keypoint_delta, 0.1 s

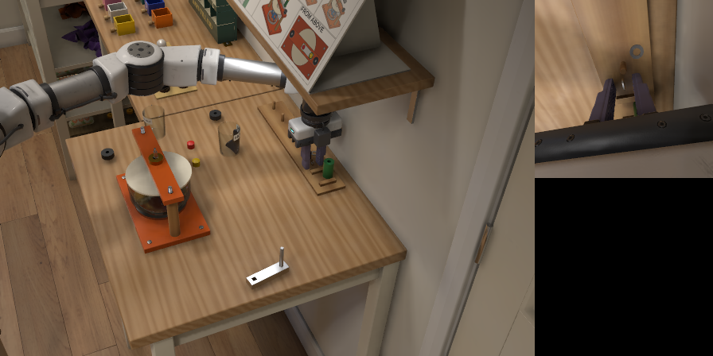R 120 1007 1174, 1 100 0, 91 -1 41, 24. Base. Camera 1028, 1 67 74, 100 -2 0

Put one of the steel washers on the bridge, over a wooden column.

R500500500500500500500500500 B500500500
